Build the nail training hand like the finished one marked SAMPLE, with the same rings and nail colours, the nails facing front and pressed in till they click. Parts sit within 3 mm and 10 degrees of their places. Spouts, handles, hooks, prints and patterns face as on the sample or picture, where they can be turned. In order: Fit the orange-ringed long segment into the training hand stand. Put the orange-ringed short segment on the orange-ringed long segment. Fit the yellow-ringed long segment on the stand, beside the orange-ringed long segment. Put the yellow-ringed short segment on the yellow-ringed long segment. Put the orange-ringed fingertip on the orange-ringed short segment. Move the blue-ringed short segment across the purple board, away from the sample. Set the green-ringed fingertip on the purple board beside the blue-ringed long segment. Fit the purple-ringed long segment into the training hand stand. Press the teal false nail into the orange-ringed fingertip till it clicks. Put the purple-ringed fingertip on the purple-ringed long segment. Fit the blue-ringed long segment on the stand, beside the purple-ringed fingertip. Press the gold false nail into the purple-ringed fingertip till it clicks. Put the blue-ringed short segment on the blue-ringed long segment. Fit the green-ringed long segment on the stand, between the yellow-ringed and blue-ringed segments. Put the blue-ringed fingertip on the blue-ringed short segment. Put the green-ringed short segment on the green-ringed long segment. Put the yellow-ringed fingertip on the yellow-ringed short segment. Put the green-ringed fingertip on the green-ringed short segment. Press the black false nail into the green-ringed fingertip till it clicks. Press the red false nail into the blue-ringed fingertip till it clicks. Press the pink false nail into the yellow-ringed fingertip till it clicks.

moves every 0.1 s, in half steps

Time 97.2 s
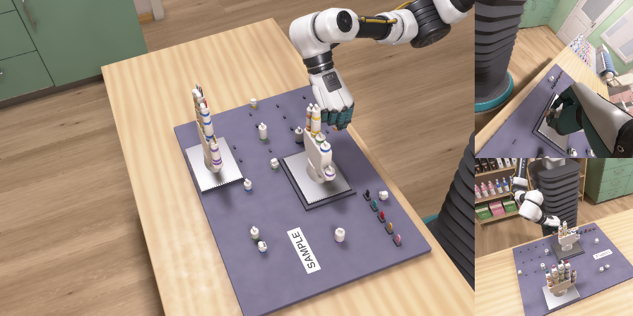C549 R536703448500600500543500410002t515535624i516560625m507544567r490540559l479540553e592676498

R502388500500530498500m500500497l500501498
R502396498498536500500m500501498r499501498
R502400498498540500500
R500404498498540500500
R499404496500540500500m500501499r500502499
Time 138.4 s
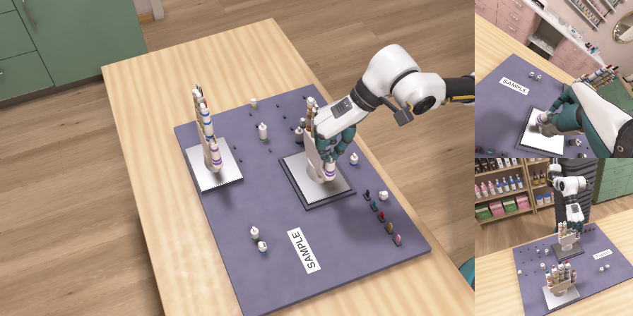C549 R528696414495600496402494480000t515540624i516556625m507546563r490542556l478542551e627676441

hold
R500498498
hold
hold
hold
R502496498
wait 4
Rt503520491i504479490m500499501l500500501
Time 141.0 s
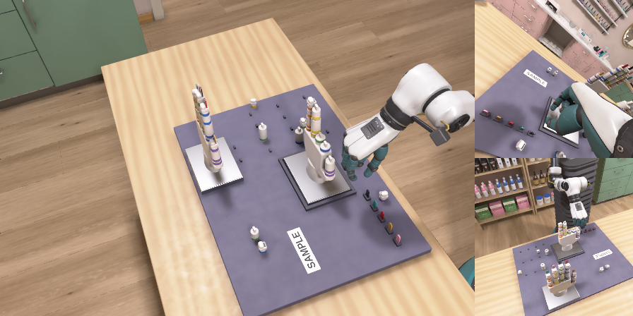C549 R545707407497600498404497471007t515531625i515563626m506543574r490540566l478539559e639684441

R553584479502490498500
R539568483502494498500
R524544489
R511520495
hold
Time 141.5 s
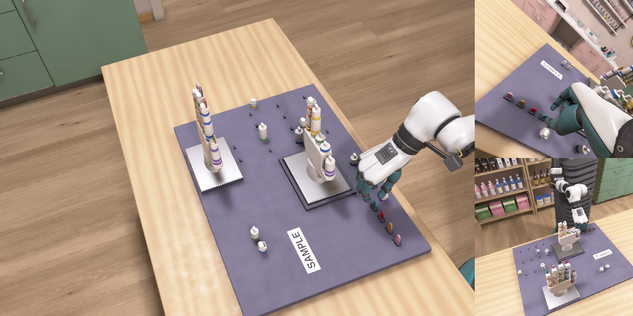C549 R552721404498600499406498467007t515531625i515563626m506543574r490540566l478539559e649689439

hold
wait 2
R502502498
R504508501500500498500
R504512501
R502512500
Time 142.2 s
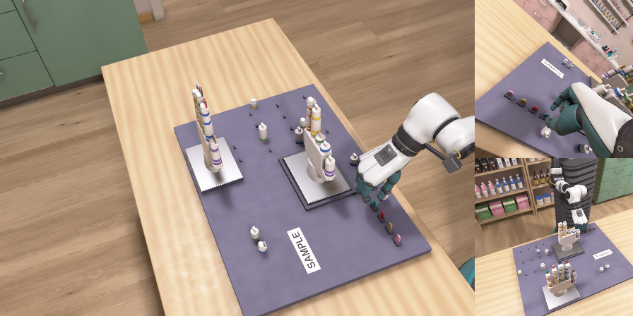C549 R552723404499600499406499467007t515531625i515563626m506543574r490540566l478539559e650689439

R502510498
R502506498
R502500498
hold
Rt500506500i500495500
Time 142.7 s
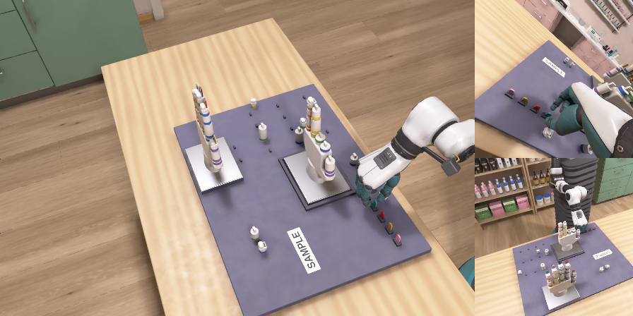C549 R552725404499600499406499467007t515532625i515562626m506543574r490540566l478539559e650689439

hold
Rt500506500i501494500
Rt500506500i501494500
Rt500506500i501494500
Ri500495500
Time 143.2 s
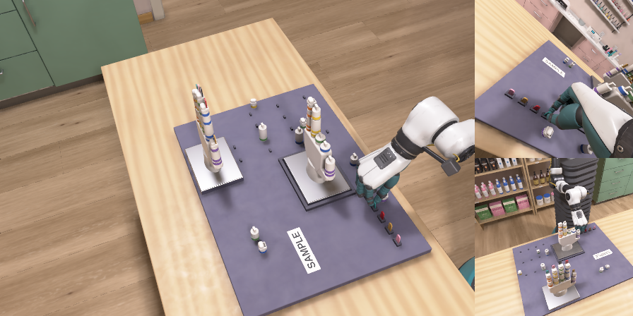C549 R552725404499600499406499467000t515540625i516555626m506544575r490540566l478539559e650689439

Rt501509497i501492497m500500499r500501499l501500499
Rt502516493i503485493m500500497r500500497l501500497
R502496500t503522490i504481490
R502488500i503482491m500500497r500500497l501500497
R502476498t502522491i503480491m500500497r500500497l501500497
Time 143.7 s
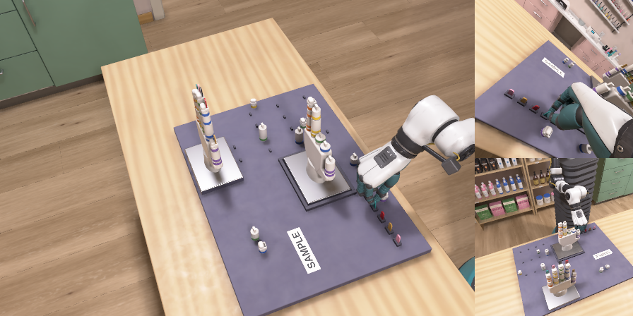C549 R552723404499600499406499467000t515542624i517553625m506544571r490540563l479539556e650689439

R502460500t502521492i504479491m500500497r500500497
R499444506t502520492m500500497r500500497l500500498
R493424523500502502500
R488412545500504502500t504520492m500500497r500501497l500501498
R483410562499504504500
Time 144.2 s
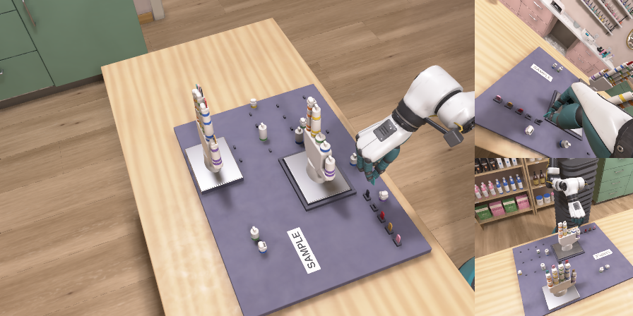C549 R550706411497600499405497469000t514542624i516554626m506544566r490540558l479540553e645687445

R478412570497506506500t505520492m500500497
R474416571497506506500m500500497r499501499l500501499
R466416568497506504500
R458414559497506504500
R448414551497508506500m500501499r500501499l500501499
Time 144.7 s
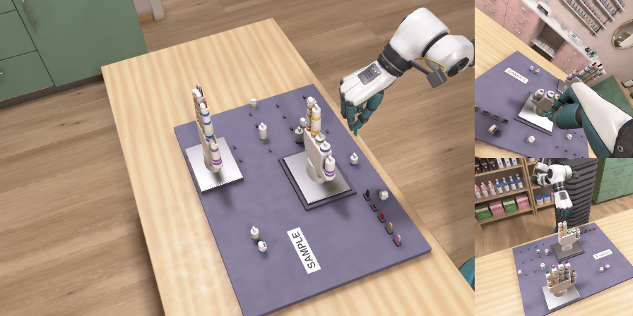C549 R541685428493600497404492474000t514542624i516553626m506544563r490541557l479541552e634674467

R440414542497508506500
R433418533499506506500
R431424529499506506500r500501499
R438440524
R453464518499504504500
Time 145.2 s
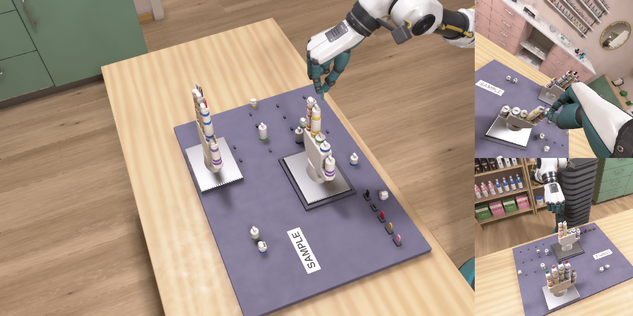C549 R524667437489599496403489479000t514542624i516553626m506545563r490543556l478542551e621662466

R468486510
R485498506
R498496502
hold
hold
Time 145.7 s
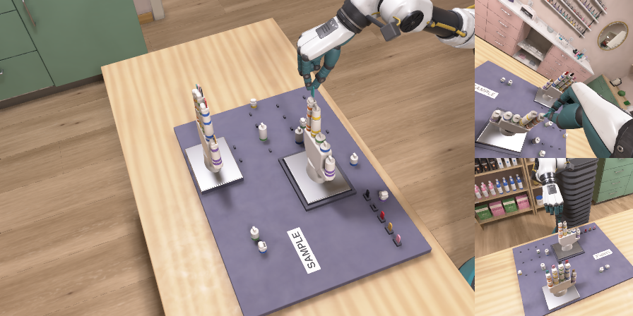C549 R520667438488599496403487480000t514542624i516553626m506545563r490543556l478542551e618660463

hold
R502498498
R502502498498502498500
R502504498496504497500
R504504501496506497500
R504506501498504498500
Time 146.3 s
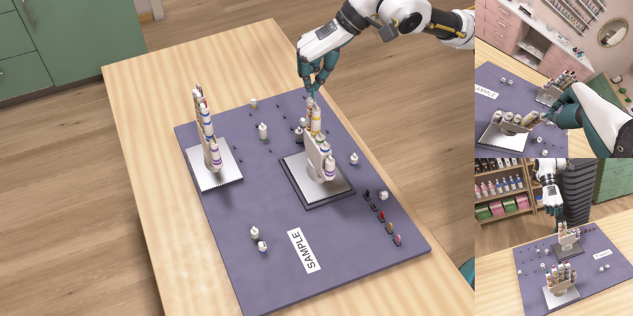C549 R520668438489599494402489483000t514542624i516553626m506545563r490543556l478542551e618661463

R504506501
R502506498
R502506498t506521492
R502506498
R502510498
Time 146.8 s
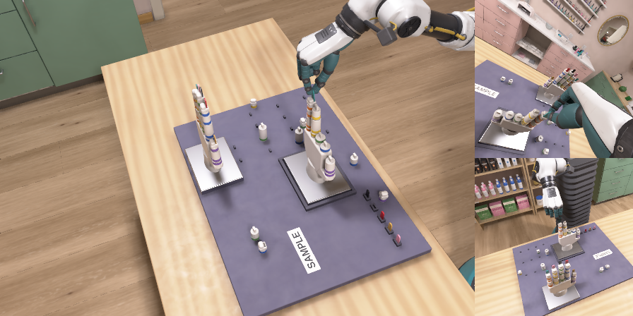C549 R520670438490599494402489483000t514543625i516554626m506545563r490543556l478542551e619661463

R502496498
hold
hold
hold
hold
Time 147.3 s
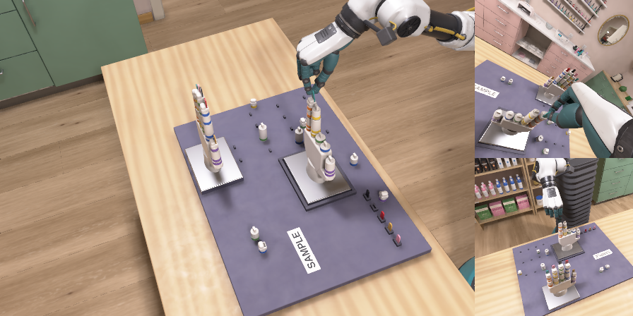C549 R520670438490599494402489483000t515543625i516554626m506545563r490543556l478542551e618661463

hold
R505498497502500502500t506524489i505475488
R505498495507500505500t506525488i505474487
R505500495509500507500
R505504497
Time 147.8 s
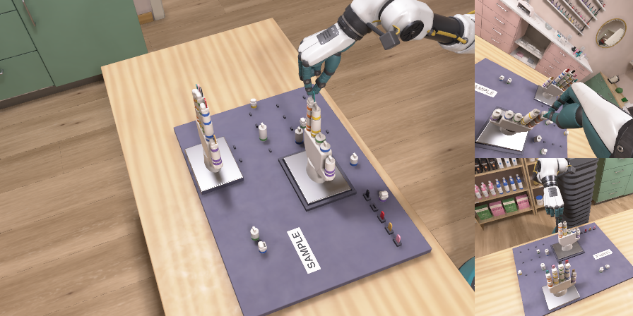C549 R521670438487599498402487483000t515543624i517554626m506545563r490543556l478542551e619663462

R504508499
R502510500
R502512500
R502514498
R502516498
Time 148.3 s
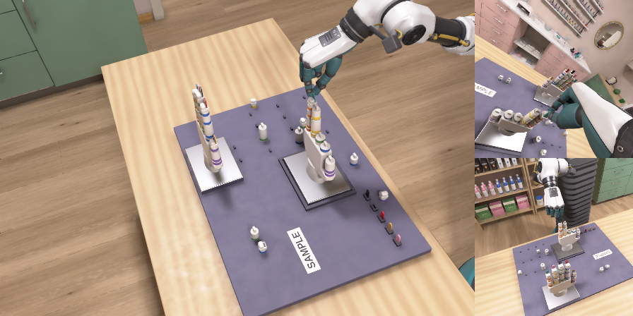C549 R521671438486599498403486483000t515544624i517554626m506545563r490543556l478542551e620663462

R502520498
R502522500
R502524500
R500498498500500498500t507522490i505472487
hold
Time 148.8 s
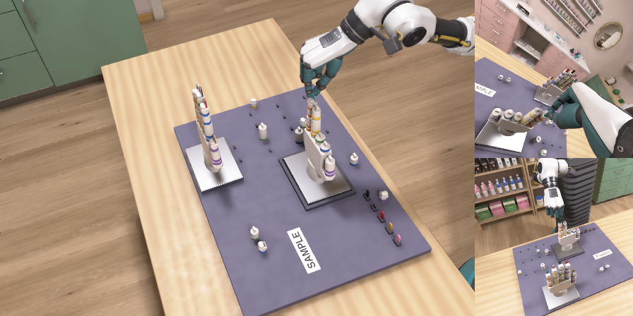C549 R521671438485599498403485483000t514545623i517555626m506545563r490543556l478542551e620664462

hold
hold
hold
hold
R504500501498500502500t507524489i506472486
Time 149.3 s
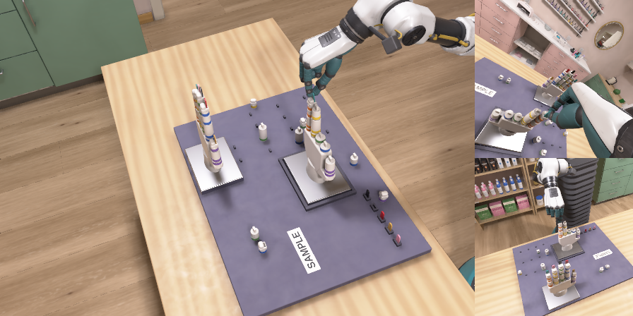C549 R521671438486599498403486483000t515544624i516554626m506545563r490543556l478542551e620663462

R506500503493500509500
R507502505490500513500
R508506503493500509500
R506512501
R502516498
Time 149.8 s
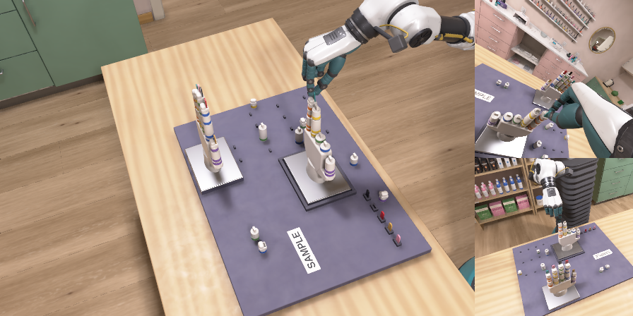C549 R522672438479597493404478484000t515544624i516554626m506545563r490543556l478542551e624664469

R500518498
R500522498
R502520498
R502524500
R502526500t507522490i506470485
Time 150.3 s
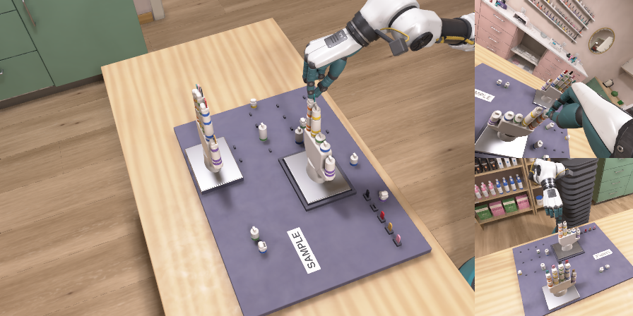C549 R522673438478597493404477484000t515546623i516556626m506545563r490543556l478542551e625665469

R500528500
R500530500t503523488
R500532498
R496500497500500498500
R496500497501500496500
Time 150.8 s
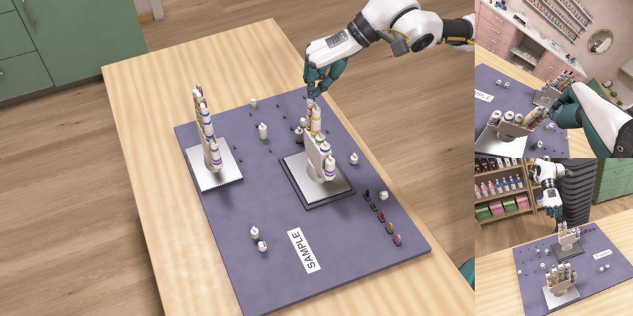C549 R522673438477597493404476484000t514547623i516556627m506545563r490543556l478542551e625665469

hold
hold
hold
hold
R502498498500508498500
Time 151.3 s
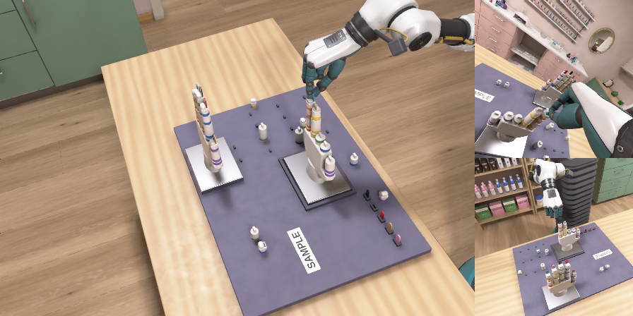C549 R521673438478597493404477483000t513547623i516556627m506545563r490543556l478542551e625665469

R502494498500516498500
R502494498500520498500
R503496496500522500500
R506498497500516500500t507523489i506470485
R508502497
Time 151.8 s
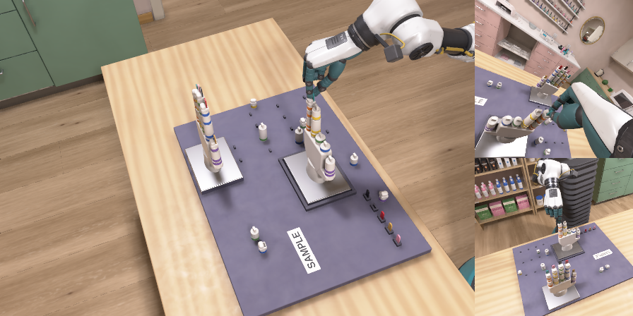C549 R522673438478598496402478499000t511547622i516556626m506545563r490543556l478542551e624667463

hold
R506502501
hold
hold
hold
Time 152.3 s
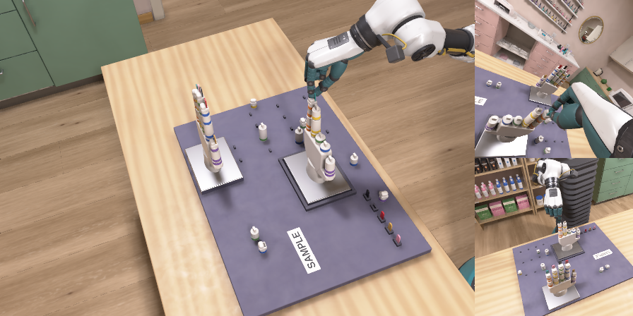C549 R522673438478597496402478499000t511546623i516556626m506545563r490543556l478542551e625668463

R502498498500506498500
R502496498500512498500t509523489i506471486
R502496498500516500500
R502496498500516500500
R503498496500512500500
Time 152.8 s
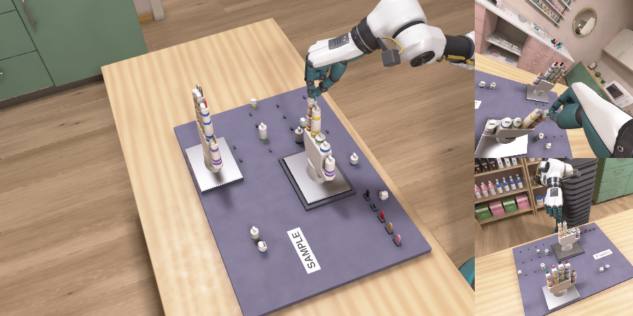C549 R522673438478598499403479510000t512546623i516556626m506545563r490543556l478542551e624669459

R501502496
hold
hold
R501502496t510524488
R501502494t508518492i504478491
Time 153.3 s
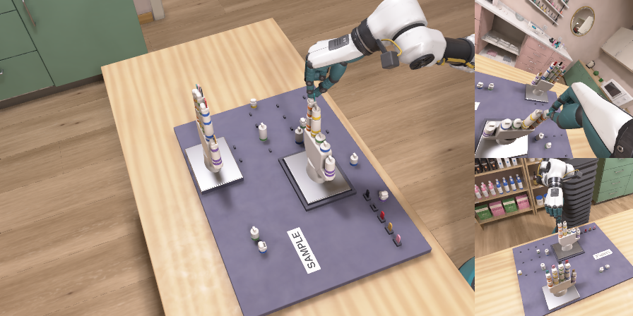C549 R522673437478598499403478511000t512546623i516556626m506545563r490543556l478542551e624669457

R501502494t502506498i501492498
Rt500499500i500501500
Rt500496500i499502499
Rt501495500i500504499
Rt503488501i499507499m500499505r500500503l500499504
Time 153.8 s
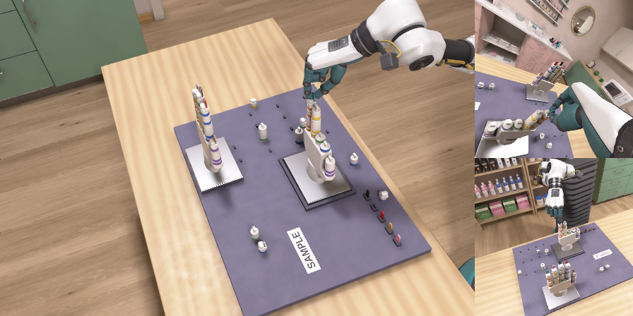C549 R522673437478598499403478511000t511542623i516559626m506545563r490543556l478542551e624670456

Rt504487501i500507498m500499504r500499504l500499503
Rt502491501i499505499m500499508r500498507l501498505
Rt501497501m500500504r500499504l500500503
Ri500499501m500501504r500500504l500500503
Ri500497501m500500502r500500502l500500502
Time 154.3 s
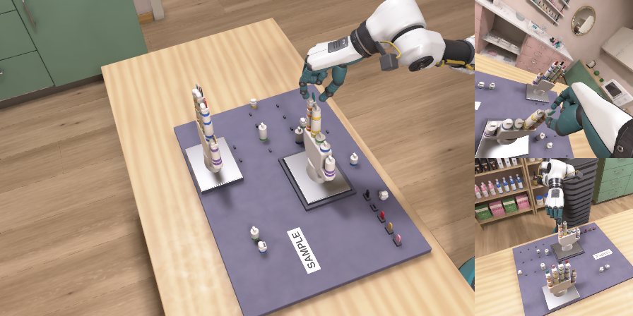C549 R522674437478598499403479511008t514532624i515565625m506544571r490541563l478540557e624670456

Rm500499503r500500502
Rm500500502r500500502l500500501
Rm500500502l500500501
R502484498r500499501
R504462499
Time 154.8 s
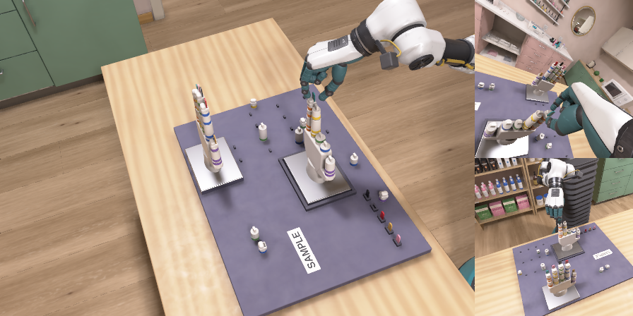C549 R522672437478598499403478511006t515532625i515563626m506543574r490540566l478540558e624669456

R513454492500496500500l501499501
R527466481500492500500
R540488473500482498500t501495500i500505500
R545506468501472496500
R545514470501464496500
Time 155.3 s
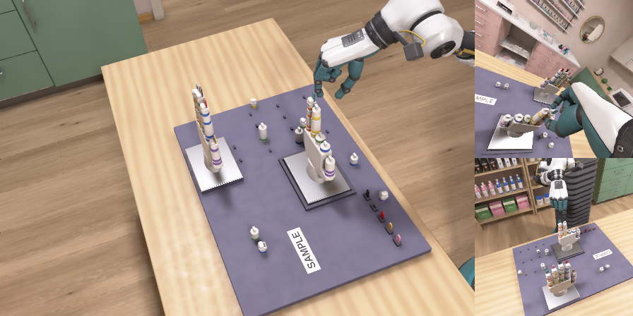C549 R529668431480598496402480496013t515528625i515567626m506543574r490540566l479539559e625669460

R542518472501462496500t500498500
R540520471501460494500
R538520471503460494500
R536520473503462496500
R536522473501462496500
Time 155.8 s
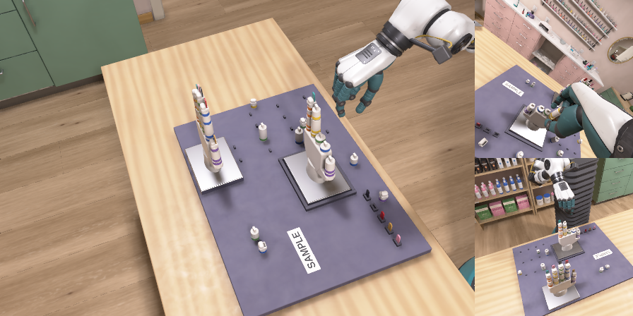C549 R539675424486599492409484462014t515527625i515567626m506543574r490540566l479539559e630668471

R536524473501460496500
R534526474503460496500
R534528474503460496500
R532530474503460496500
R530532476505462497500
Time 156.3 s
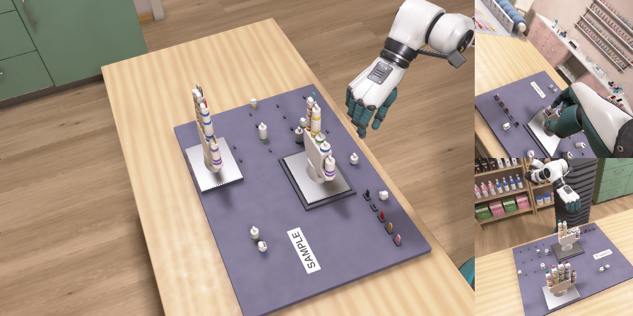C549 R548683418492599491427488432014t515527625i515567626m506543574r490540566l479539559e633667476

R527534478505462497500
R527536480505460497500
R525538481505460497500
R523540483504462499500
R519542482504462499500
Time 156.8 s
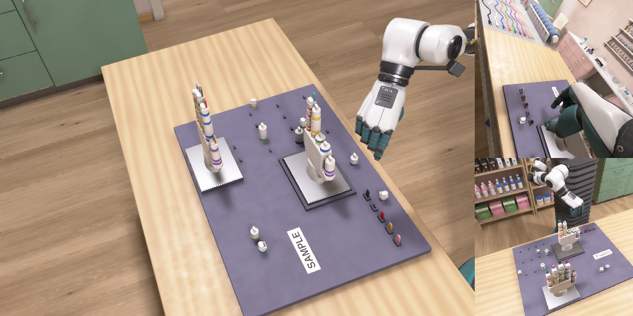C549 R554693413497600494455493411014t515527625i515567626m506543574r490540566l479539559e633670472

R518544484504462499500
R516544486504460499500
R514544490504460499500
R512546489504460501500
R511548491506462501500
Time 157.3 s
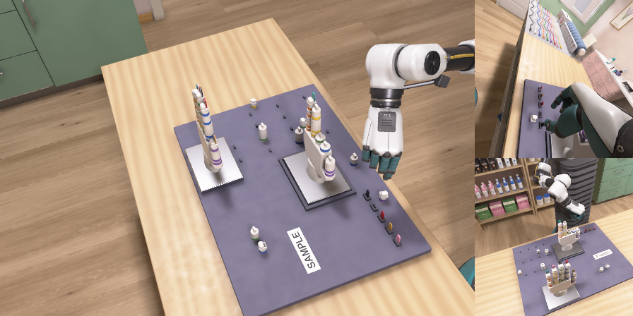C549 R557706410500600497489497401014t515527625i515567626m506543574r490540566l479539559e631673463

R511554493506462501500
R509556495504468501500
R505556495502478500500
R505544497502488500500
R504520499
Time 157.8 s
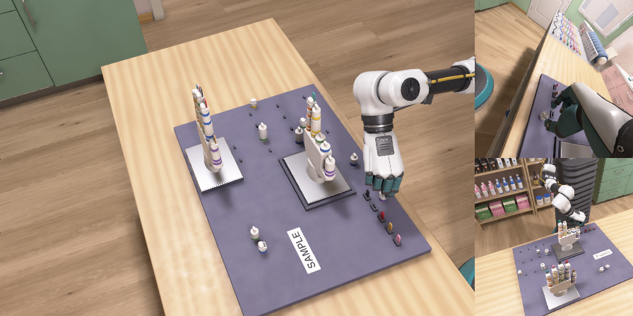C549 R559720410501600500510500401014t515527625i515567626m506543574r490540566l479539559e629675453

R502502500502498502500
hold
hold
R504506499500498500500
R505518497500496500500
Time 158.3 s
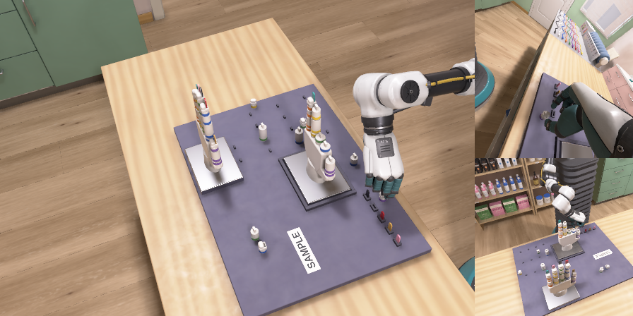C549 R559721410500600500512500401014t515527625i515567626m506543574r490540566l479539559e629676452

R504524499
R502522498
R502518500
R502510498
hold
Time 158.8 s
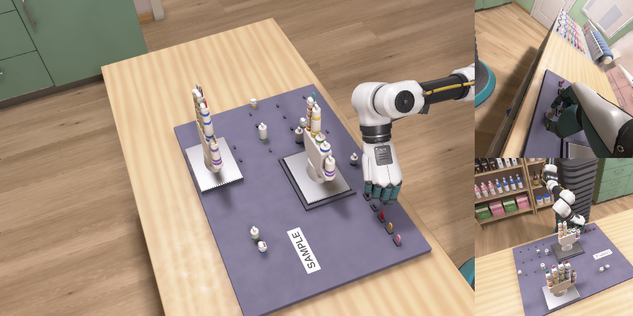C549 R559727409500600500513500401014t515527625i515567626m506543574r490540566l479539559e630676450

hold
Rt500506500i500494500
hold
Rt500506500i500493500
Rt500505500i501493500
Rt500505500i501493500
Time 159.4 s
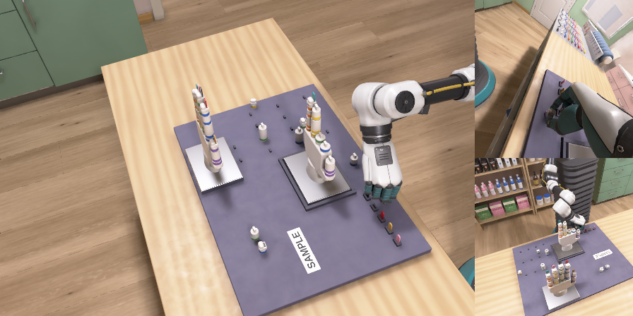C549 R559727409500600500513500401005t515532625i515561626m506543574r490540566l479539559e630676450

R502498500t500507498i501492497
Rt501514495i502486494m500500497r500500497l500500498
Rt502521492i503480491
R502492498i503481492m500500497r500500497l501500497
R502472498500502500500t502521492i504480492m500500497r500500497
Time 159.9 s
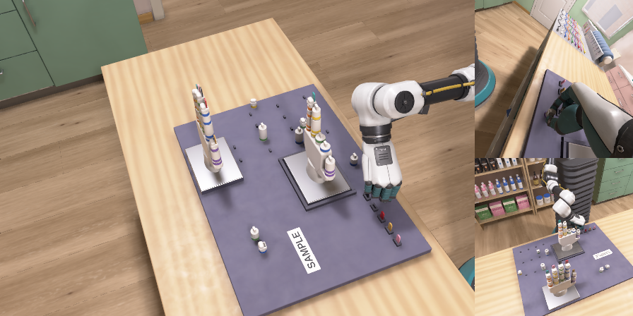C549 R559727410500600500512500401003t515534624i516559625m507543571r490540563l479539557e630676450

R502448500500504500500m500500497r500500497l501501497
R500436500500516500500m500500497r500500497
R498436500500530500500t503520493m500500497r500500497l500500498
R496444499498538500500i500479491m500500497r500501497l500500498
R494450501498540500500
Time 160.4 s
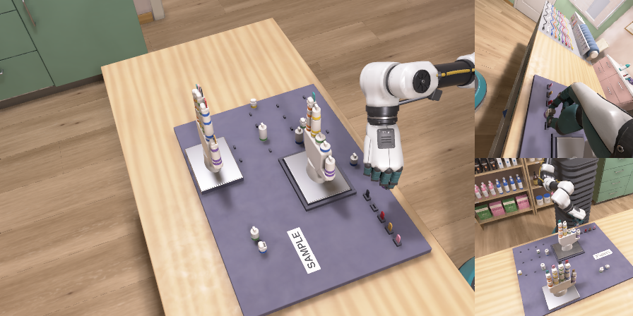C549 R558713410500600500494500400002t514534624i517559626m507544566r490540559l479540553e631675457

R490456501500540502500t505520493m500500497l500501498
R486458502500538502500
R484460500500538500500i504480492m500501498r499501499l500501499
R482460501500540500500
R478462501500540500500
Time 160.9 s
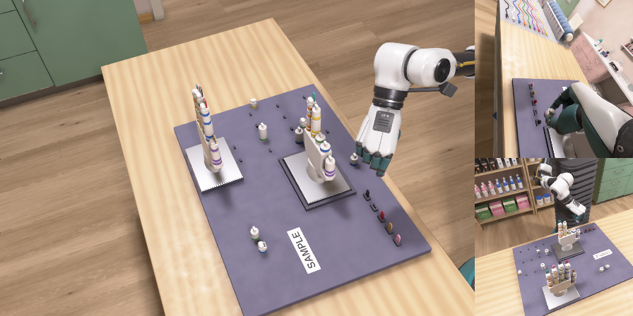C549 R553703410500600499460499409003t516534624i517559626m507544563r490541557l478541551e633675461

R475464503500538500500m500501499r500501499l500501499
R471466502500538502500
R469468502500540502500
R469472502500538502500
R467474504500538500500
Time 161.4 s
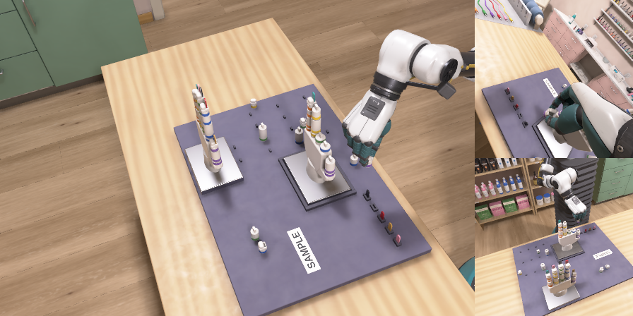C549 R546695411499600499431499428003t516534624i518559626m507545562r490542556l478542551e631675457

R465476505500538500500
R465476503500540502500
R465480503500540502500
R465480503502538500500
R463480505502536500500
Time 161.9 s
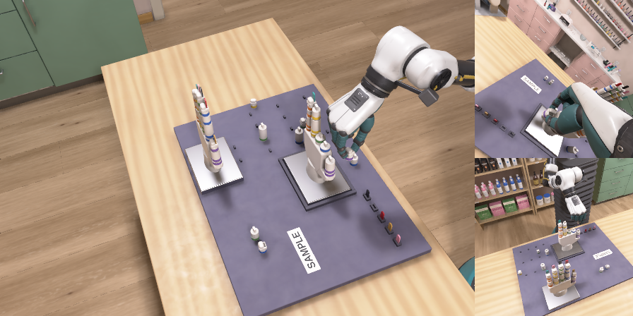C549 R536690413499600499410498456003t516534624i518559626m507545562r490542556l478542551e627675447

R461484505500532502500t504521492r500501500
R465496503500524502500
R473504502502514500500
R486504502
R496498501500502502500
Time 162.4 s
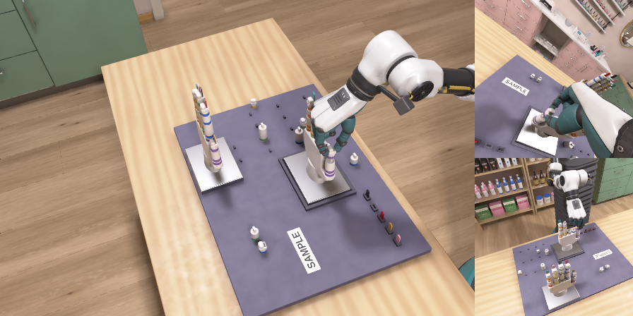C549 R527690414499600500404499474003t517534624i518559626m507545562r490543556l478542551e623672440

hold
hold
hold
R504498499502498500500
R506498501506498501500
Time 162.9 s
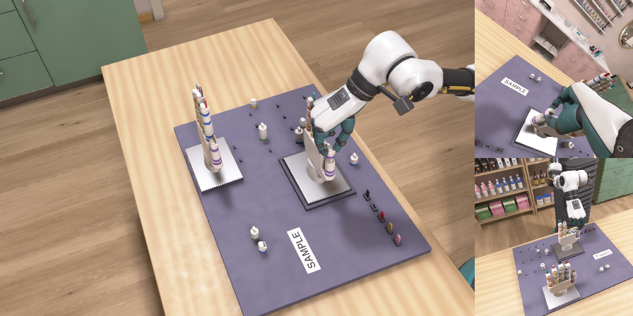C549 R527690414498600500404498473003t517534624i518559626m507545562r490543556l478542551e623672440

R506498501506498501500
R506500501
R504502501
R502504500
R502506498
